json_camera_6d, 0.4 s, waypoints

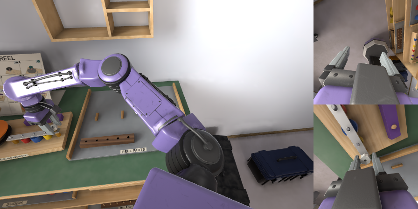R -436 97 631, 0 72 70, 10 -69 71, 38. L -456 450 175, 0 72 70, 39 -64 66, 94. Base. Head -67 44. Camera 1394, 0 -72 -70
{"right": {"position": [-0.436, 0.097, 0.631], "rotation": [-0.995, -0.070, 0.074, 0.102, -0.692, 0.715], "gripper": 0.038}, "left": {"position": [-0.456, 0.450, 0.175], "rotation": [-0.920, -0.273, 0.281, 0.392, -0.641, 0.660], "gripper": 0.094}, "base": [0.000, 0.000, 0.000], "head": [-1.169, 0.771]}

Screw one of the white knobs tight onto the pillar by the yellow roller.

{"right": {"position": [-0.437, 0.096, 0.633], "rotation": [-0.570, 0.574, -0.589, -0.822, -0.395, 0.410], "gripper": 0.038}, "left": {"position": [-0.456, 0.450, 0.175], "rotation": [-0.920, -0.274, 0.280, 0.392, -0.641, 0.660], "gripper": 0.094}, "base": [0.000, 0.000, 0.000], "head": [-1.166, 0.771]}
